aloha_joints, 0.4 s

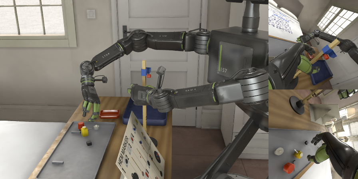R joints 91 55 -118 55 -26 58 54, 564 -392 106, 41 0 -91, -3 100 -1, 48, tips 15 15 124, 24 78 125, 7 79 125, -10 40 66, -22 40 59. L joints 91 13 -110 81 16 31 152, 404 -178 268, -70 -68 -24, -70 72 -1, 53, tips 15 -12 124, 24 -80 126, 6 -81 125, -10 -40 66, -22 -39 60. Torso joints 273. Base. Camera 1097 785 712, -52 -78 -35, -83 56 -3
[1.586, 0.226, -1.922, 1.422, 0.276, 0.534, 2.648, 0.55, 0.015, -0.012, 0.124, 0.024, -0.080, 0.126, 0.006, -0.081, 0.125, -0.010, -0.040, 0.066, -0.022, -0.039, 0.060, 1.586, 0.961, -2.061, 0.966, -0.454, 1.020, 0.949, 0.50, 0.015, 0.015, 0.124, 0.024, 0.078, 0.125, 0.007, 0.079, 0.125, -0.010, 0.040, 0.066, -0.022, 0.040, 0.059, 0.273, 0.000, 0.000, 0.000]

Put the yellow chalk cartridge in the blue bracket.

[1.585, 0.226, -1.922, 1.423, 0.276, 0.534, 2.648, 0.56, 0.015, -0.013, 0.124, 0.024, -0.081, 0.126, 0.007, -0.081, 0.125, -0.010, -0.040, 0.066, -0.021, -0.039, 0.060, 1.438, 0.886, -2.009, 0.785, -0.391, 1.024, 0.852, 0.50, 0.015, 0.015, 0.124, 0.024, 0.078, 0.125, 0.007, 0.079, 0.125, -0.010, 0.040, 0.066, -0.022, 0.040, 0.059, 0.273, 0.000, 0.000, 0.001]
